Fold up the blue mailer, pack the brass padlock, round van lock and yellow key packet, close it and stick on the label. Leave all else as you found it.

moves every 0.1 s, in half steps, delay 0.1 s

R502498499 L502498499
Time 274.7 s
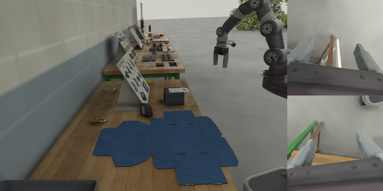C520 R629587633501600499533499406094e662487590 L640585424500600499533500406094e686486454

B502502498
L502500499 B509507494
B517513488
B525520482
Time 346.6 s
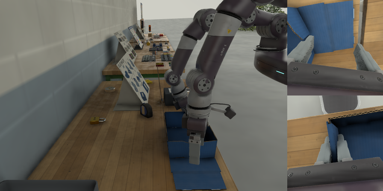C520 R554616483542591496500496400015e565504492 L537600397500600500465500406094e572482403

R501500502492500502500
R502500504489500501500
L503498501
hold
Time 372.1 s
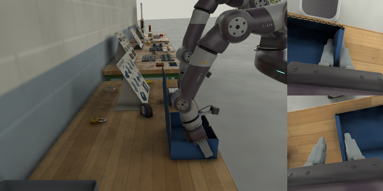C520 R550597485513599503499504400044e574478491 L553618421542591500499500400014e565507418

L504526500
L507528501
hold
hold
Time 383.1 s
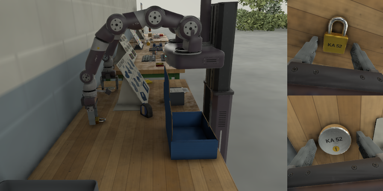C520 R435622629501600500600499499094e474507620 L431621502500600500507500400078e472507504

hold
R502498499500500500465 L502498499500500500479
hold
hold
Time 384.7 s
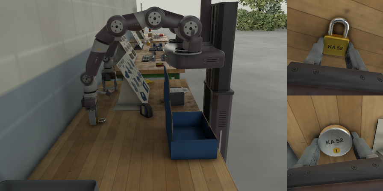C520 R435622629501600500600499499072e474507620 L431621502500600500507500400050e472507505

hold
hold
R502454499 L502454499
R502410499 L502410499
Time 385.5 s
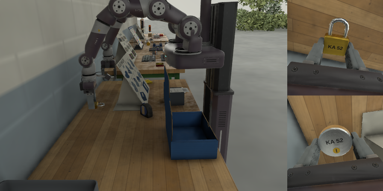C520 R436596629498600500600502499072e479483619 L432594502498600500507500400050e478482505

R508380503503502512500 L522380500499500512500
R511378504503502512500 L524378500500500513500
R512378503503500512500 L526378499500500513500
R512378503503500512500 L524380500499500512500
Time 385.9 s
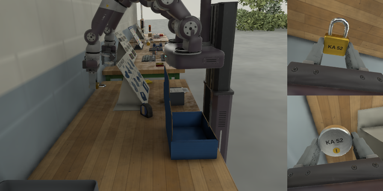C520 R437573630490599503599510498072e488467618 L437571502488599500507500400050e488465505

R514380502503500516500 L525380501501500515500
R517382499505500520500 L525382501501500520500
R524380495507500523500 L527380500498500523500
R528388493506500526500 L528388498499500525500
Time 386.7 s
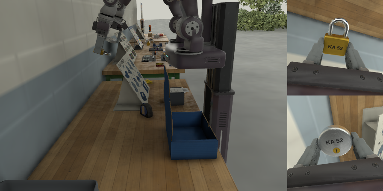C520 R443537630468594508595533499072e517441612 L445533503466594499507501400050e521439507

R502494499501500502500
hold
L510492497
L510492497
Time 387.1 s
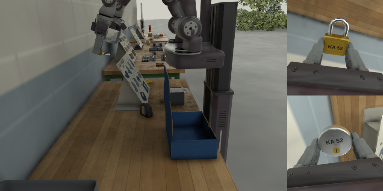C520 R443536630467594509594533499072e517441611 L445533503466594499507501400050e521439507

hold
hold
hold
L504496500
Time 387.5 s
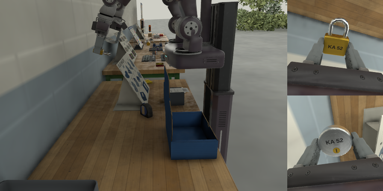C520 R443536630467594508594533499072e517441611 L445533503466594499507501400050e522439507

hold
B498502500
B494507500
B489513500
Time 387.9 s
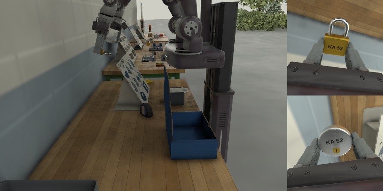C520 R443537629467594508594533499072e518441611 L446533502466594499507501400050e522439507

B484518500
B479523500
B475528500
B470534501
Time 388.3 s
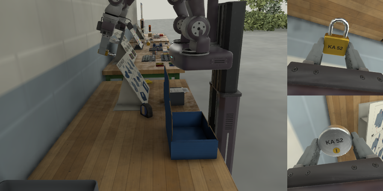C520 R451536620467594508594533499072e525441603 L454533493466594499507501400050e529439499

B467537501
B463541500
B460544500
B458547500
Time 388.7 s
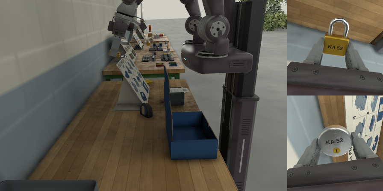C520 R469536600467594508594533499072e543441582 L471533473466594499507501400050e548439477

B456550501
B455551501
B454551500
B453552500
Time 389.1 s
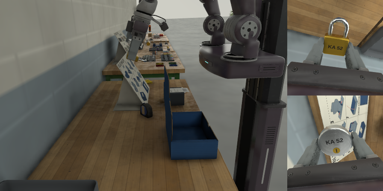C520 R486536579467594508594533499072e558441564 L489533452466594499507501400050e563439460

B454552501
B455551501
B456549500
B457547500
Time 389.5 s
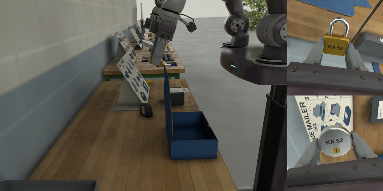C520 R506536556467594508594533500072e578441541 L509533429466594499507501400050e583439437

B460545501
B464542501
B467538500
B470533500
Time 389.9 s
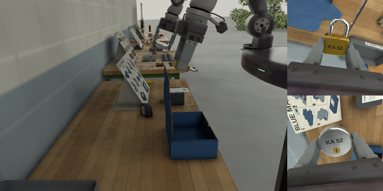C520 R523536536467594508594533500072e595441521 L526533409466594499507501400050e600439416

B474528500
B479524500
B483519500
B488513500
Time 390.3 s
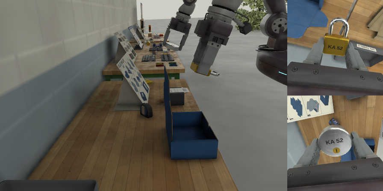C520 R535536523467594509594533500072e608441506 L538533396466594499507502400050e614439401

B493507500
hold
hold
hold
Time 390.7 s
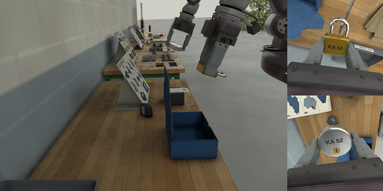C520 R536536521467594508594533500072e610441504 L539533394466594499507501400050e615439400

hold
hold
R524518453 L516530532496526497500
R538546413 L521564572492552493500
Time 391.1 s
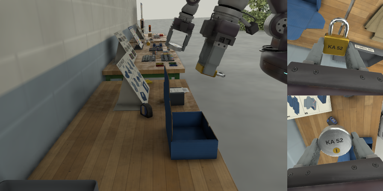C520 R538538518467594509594533499072e611441502 L540536398467594500499500400050e614440400

R537560405499500498500 L521578581490560489500
R530566410497500495500 L519580577490562489500
R521574419496500491500 L516580570491562491500
R513578430494500487500 L511576559491562491500
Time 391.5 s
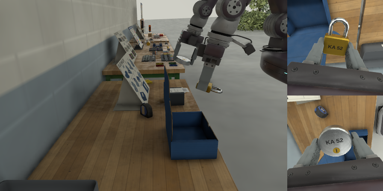C520 R544554499470595508595530499072e605445495 L543554415476597505454494411050e603447406

R508580434495500485500 L506578550491562491500
R505582436494498483500 L505580547490562489500
R503586437494498483500 L504582545490562489500
R504584438495500485500 L501582544491562491500
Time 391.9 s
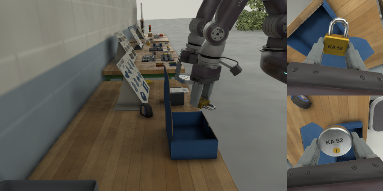C520 R544570487482598505598518499072e594453490 L543570424486599506422493438050e593455411

R504584438495500485500 L503582543491562491500
R504584438495498485500 L502582541491562491500
R504582438495498485500 L502582541491562491500
R506576442495500485500 L501576539491558491500
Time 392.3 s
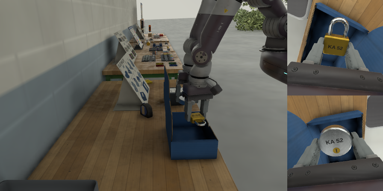C520 R544590473494600502600506498072e582469481 L542589434496600503402497481050e582471420

R505546464496500491500 L502544523495536494500
R503512488 L503512507
hold
hold
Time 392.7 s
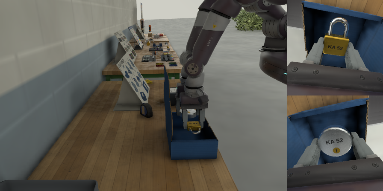C520 R544599467500600500600500499072e577479476 L542598438501600500400501502050e577481425

hold
hold
L498498501
R502496499 L496498502
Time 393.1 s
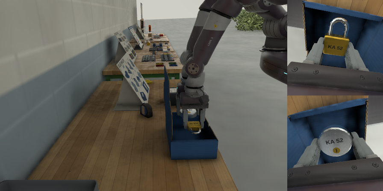C520 R544599467500600500600500499072e577479476 L542598438501600500400501502050e577482425

R502496499 L498498501
L500498500
hold
hold
R497522504 L497514504
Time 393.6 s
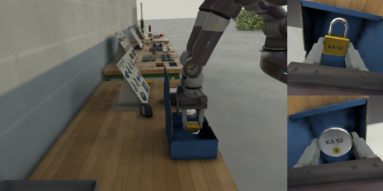C520 R544599467500600500600500498072e577480476 L541598438501600500400501502050e577482425

R494552505 L492534506
R494572505 L492552506
R496576502 L496562502
R502560499 L502560499
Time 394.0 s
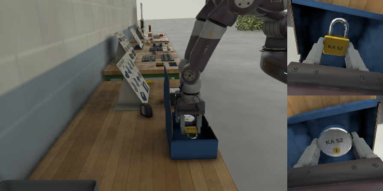C520 R543612468501600500600499498072e572493476 L539608439501600500400501502050e573493427

R504536500 L506552499
R506522499 L506534499
R504518500 L504520498
R503510501 L502514499
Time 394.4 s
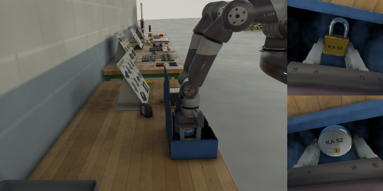C520 R543621468500600500600500498072e571500475 L540619439501600500400501502050e572501427

R500502500 L500514500
hold
L503506501
hold
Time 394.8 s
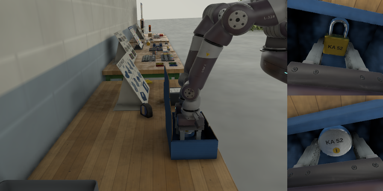C520 R543621468500600500600500499072e571500475 L540620439500600500400500502050e572502428

hold
R500496500500500500500 L500498500500500500500
hold
hold
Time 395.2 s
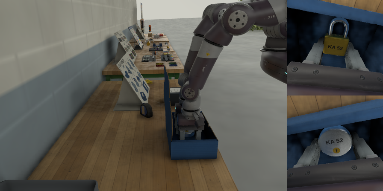C520 R543621468500600500600500498072e571500475 L539620439499600499400499502050e572502428

hold
L502496499
L502496499500500500500
hold
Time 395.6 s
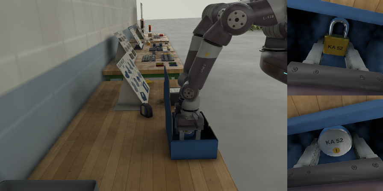C520 R543621468500600500600500499072e571500475 L539620439500600499400500502050e572502428

hold
hold
R502498499500500500517 L504498500500500500516
hold
hold
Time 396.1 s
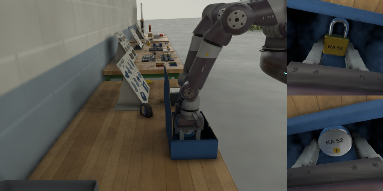C520 R543621468500600500600500498090e571500475 L539620439499600499400499502058e572502428

R503498501
R504476503 L502476499502500499500
R505436506 L505436496
R507408510501500502500 L508408489
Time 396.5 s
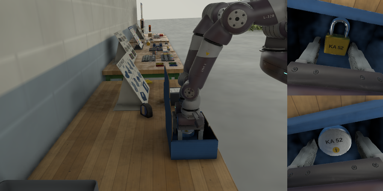C520 R543619468501600500600499498089e571498475 L539618439500600500400500502066e572500428

R509400514 L509396487
R514416533 L508394479501494502503
R521448563 L508400465504480509500
R523474586499510498500 L508404456507470514503
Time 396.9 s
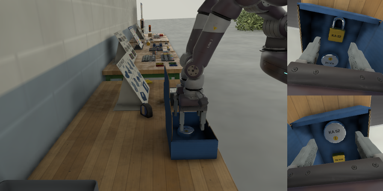C520 R545600472499600500600501499089e576480479 L541596436498600501400498500069e577480424

R524486597499528498500 L508406452505466515500
R524492602502546499500 L511406448505466515504
R523494604502558499500 L510406447506466517500
R521494605502564499497 L509406445506466517503
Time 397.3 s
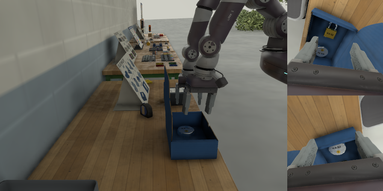C520 R550596495500600500596500473089e578474498 L543573424483598504405485472076e593457412

R520494606502568499500 L511404444506466517500
R518494607502568499500 L509404445506466517503
R519494604502566499500 L509406445508466516500
R520494606502568499500 L510404442508466516503
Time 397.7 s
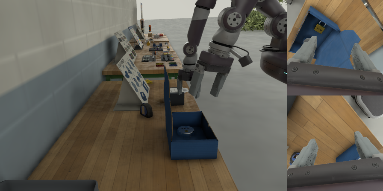C520 R554595518500600499571500429086e581473514 L545552412468595504418475448082e611443404

R520494606502566499500 L511406444506466517500
R520494606503566501500 L508426456504474513500
R521496605503568501500 L505464478501486506500
R519498609501568502500
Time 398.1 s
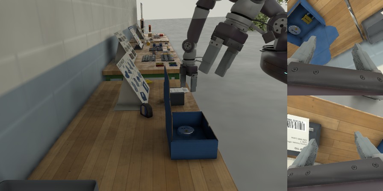C520 R558594541500600500527500404086e586474529 L547534402457590501434469431085e624438402

R519498610504566503500
R522500616506566508500
R525502621510566511500
R529502626511566513497
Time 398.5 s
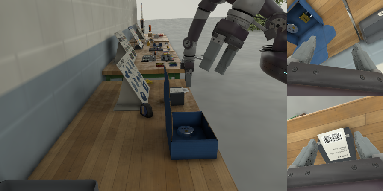C520 R562594566496600503476501403086e593478542 L546535402457591500435469431085e624438402

R526502625511564513500
R526502625511566513500
R526502625511564513500
R527502627511566515500
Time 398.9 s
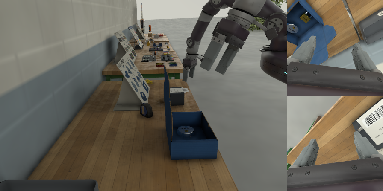C520 R567595594491599512433503426083e600484554 L546534402457590500435469431085e624438402

R528502624511566515500
R523500595510550511500
R513498545507524505500
hold
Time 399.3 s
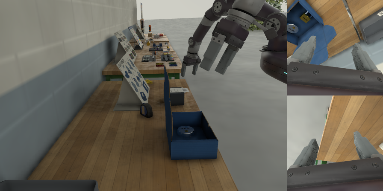C520 R571596615490597522410500457083e604491560 L547534402457590499435469431085e624438402

hold
hold
hold
hold
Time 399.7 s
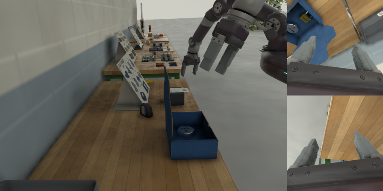C520 R572596617490597524408500460083e604492560 L546535402457591499435469431085e624438402

R504498500 L503498496
hold
L503498496
hold
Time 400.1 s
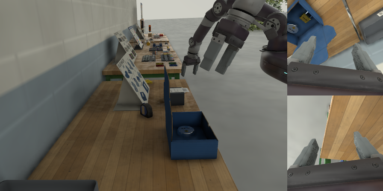C520 R572596617490597524408500460083e604492561 L547534402457590499435469431085e624438402

hold
B502499500
B509494500
B518488499
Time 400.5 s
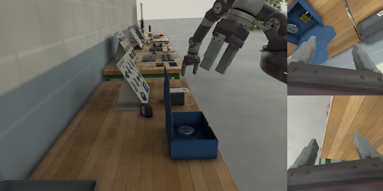C520 R572596617489597524408500460083e604492561 L546534402457590500435469431085e624438402

B527482499
R493504503499500498500 B535477499
B542472499
B547468499
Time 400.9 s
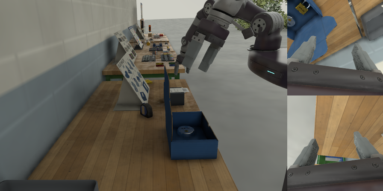C520 R559596626490597524408500460083e593492568 L533534411457590500435469431085e612438410

B551465498
B552465498
B554464498
B552465499
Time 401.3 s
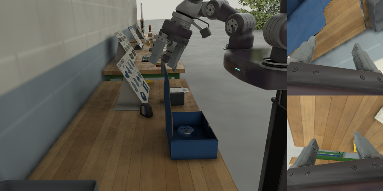C520 R537596643490597524408500461083e571492584 L510534428457590500434469431085e590438425

B549467499
R505496496 B545470498
B538475499
B531479499
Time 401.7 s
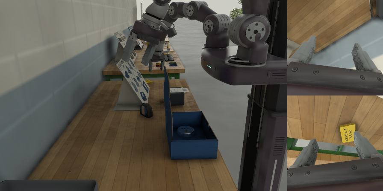C520 R515596659490597524408500461083e547491602 L486534444458591500434469432085e565438443

B523485499
B514491500
hold
hold
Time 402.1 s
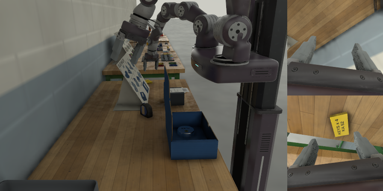C520 R508596664490597524408500461083e540491607 L480534449458591500434469432085e558438448

hold
hold
hold
hold
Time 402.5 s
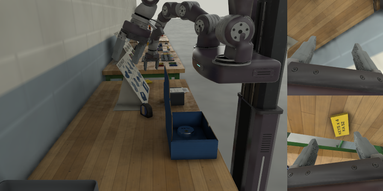C520 R509596663490597524408500461083e540492607 L481534448457590500434469432085e558438448

hold
hold
R495522503
R483550510500498500500
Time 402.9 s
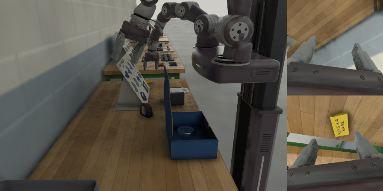C520 R509597664490597524408500461083e540492607 L480534448457590500434469432085e558438448

R477560513500496500500
R477560513501496502500
R482556513
R487552511
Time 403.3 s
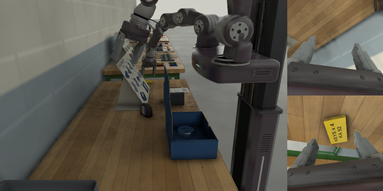C520 R503612667490597523409500459083e537511609 L480534449457591500434469432085e558438448

R491548509503498501500
R494540510
R498524505
hold
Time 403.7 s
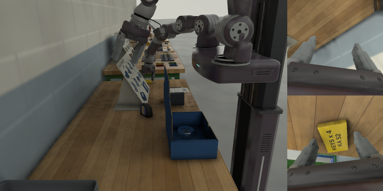C520 R502621669490597523409500458083e537522608 L480534448457590500434469432085e558438448

R502498499
R502496499501500502479
hold
hold
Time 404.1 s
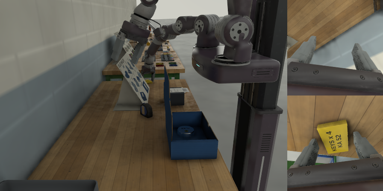C520 R502621669489597524409500458066e537523608 L480534448457590500434469432085e558438448

hold
R501498497500500500479
hold
hold
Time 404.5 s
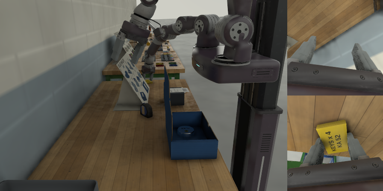C520 R501621669489597524409500458054e537523608 L480534448457590500434469432085e558438448

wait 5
R501496497
hold
hold
R506462488
R510426480
R511412477
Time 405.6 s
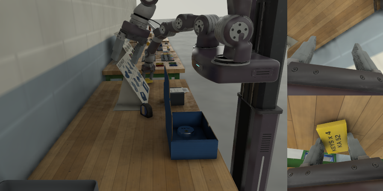C520 R502614667488596524409500458054e537512608 L480534449457591500434469432085e558438448

R513416476
R520422477499502498500
R526434476499504498500
R519460484
